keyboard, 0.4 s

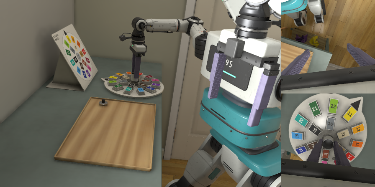R 12 485 1302, 0 100 0, -28 0 96, 37. L 237 266 554, 0 100 0, 41 0 -91, 128. Base. Camera 551, 3 41 91, 100 -8 0

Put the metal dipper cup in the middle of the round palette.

R> f16 s1 x4
